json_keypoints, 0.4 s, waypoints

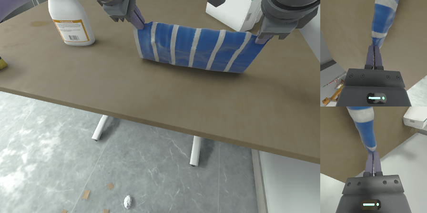R 480 -201 888, 54 -28 -79, 78 -18 60, 2. L 543 55 887, 53 -31 -79, -78 19 -59, 2. Camera 177 1 1040, 62 1 -79, 2 -100 0
{"right": {"points": [415.5, -167.5, 983.6, 471.8, -198.6, 881.7, 489.1, -202.7, 895.0]}, "left": {"points": [480.1, 92.1, 982.3, 534.8, 57.4, 880.7, 552.1, 53.3, 893.8]}}

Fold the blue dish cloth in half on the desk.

{"right": {"points": [359.9, -153.3, 954.8, 415.1, -184.3, 852.2, 433.2, -188.6, 865.8]}, "left": {"points": [424.6, 106.7, 954.1, 478.1, 72.1, 851.8, 496.2, 67.7, 865.3]}}
